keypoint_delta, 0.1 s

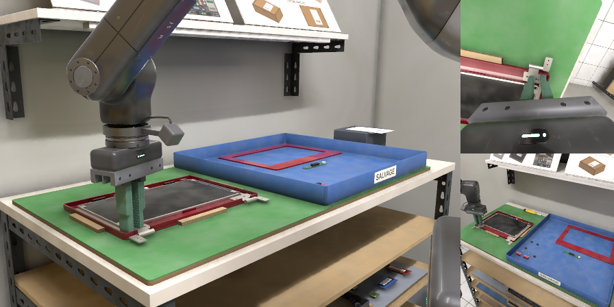R -153 236 647, 0 100 0, -47 0 -88, 13. Base. Camera 1064, 0 20 98, 100 0 0

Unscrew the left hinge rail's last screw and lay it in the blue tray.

R500498500503500498497500502 B500500500
